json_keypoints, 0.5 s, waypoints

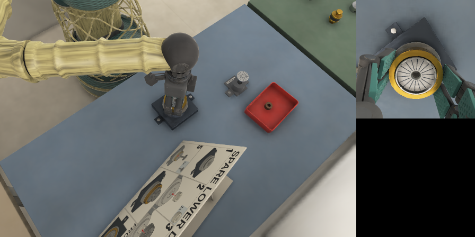R 804 -50 69, 0 0 -100, -70 71 0, 68. Camera 1093 -262 776, -30 24 -92, 55 84 4
{"arm": {"points": [804.4, -49.0, 189.1, 835.0, -80.9, 69.2, 772.8, -18.2, 69.1]}}

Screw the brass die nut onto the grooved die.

{"arm": {"points": [804.3, -48.3, 187.8, 806.6, -85.6, 68.0, 801.8, -12.6, 67.5]}}
